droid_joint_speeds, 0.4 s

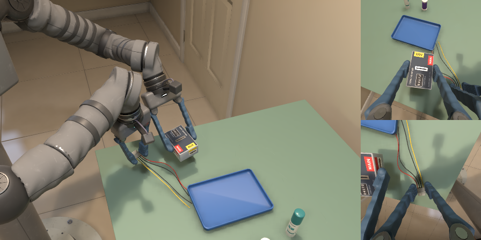R joints 72 -7 -87 82 105 -108 -36, 429 186 67, 3 7 -100, -36 -93 -7, 21. L joints 14 46 -15 125 75 -95 -150, 524 264 94, 54 -25 -80, -55 -83 -11, 59. Camera 793 -335 807, -30 66 -69, 91 42 1

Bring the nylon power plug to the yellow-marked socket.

[0.12, 0.33, 0.28, -0.04, -0.10, 0.25, 0.38, 1.00, 0.66, 0.06, -0.34, 0.07, 0.60, -0.49, -0.27, 0.60]
